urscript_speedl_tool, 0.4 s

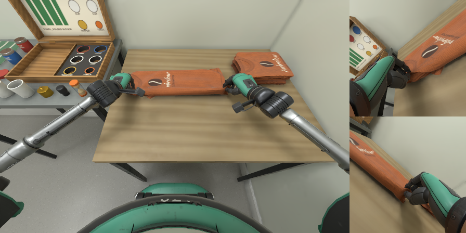R 231 426 408, -12 87 48, -23 -49 84, 0, tips 17 47 121, 22 60 127, 3 54 125, -12 50 122, -27 52 109. L -195 441 414, -1 95 30, 1 30 -95, 0, tips 16 -53 118, 21 -63 126, 3 -53 123, -12 -53 122, -27 -55 109. Base. Head 0 50. Camera 471, 0 85 53, 100 0 0

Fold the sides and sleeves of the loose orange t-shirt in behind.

speedl(in_tool([0.003, -0.011, 0.008, 0.02, -0.01, 0.03]), a=5) # right
rq_move(255) # right
set_thumb([0.000, 0.000, 0.000]) # right
set_index([0.000, 0.000, 0.000]) # right
set_middle([0.000, 0.000, 0.000]) # right
set_ring([0.000, 0.000, 0.000]) # right
set_little([0.000, 0.000, 0.000]) # right
speedl(in_tool([0.000, 0.008, 0.001, 0.06, 0.00, 0.00]), a=5) # left
rq_move(255) # left
set_thumb([0.000, 0.000, 0.000]) # left
set_index([0.000, 0.000, 0.000]) # left
set_middle([0.000, 0.000, 0.000]) # left
set_ring([0.000, 0.000, 0.000]) # left
set_little([0.000, 0.000, 0.000]) # left
set_base([0.000, 0.000, 0.000])
set_head([0.00, 0.00])
